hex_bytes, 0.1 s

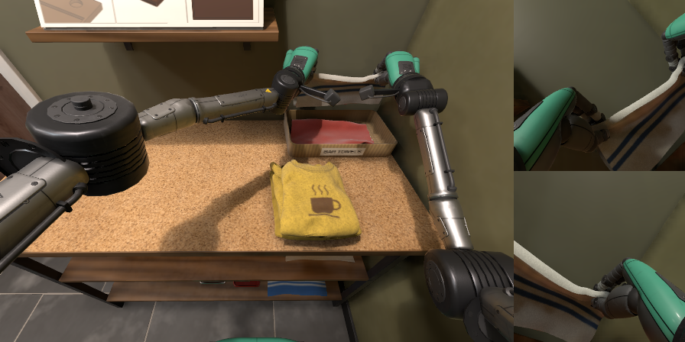R 349 264 611, 10 63 77, 8 -78 62, 0, tips 14 40 125, 22 51 126, 5 53 126, -12 47 122, -28 49 109. L 149 255 609, 31 62 73, -25 79 -57, 0, tips 16 -35 125, 22 -50 126, 3 -51 126, -12 -47 122, -27 -88 109. Base. Head 0 38. Camera 1256, 0 74 68, 100 0 0

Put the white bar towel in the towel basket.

8057D281E8017F5809FFF8008008008008008008008008008008008008008008007FE826828800800800FFF800800800800800800800800800800800800800800800800800800800800
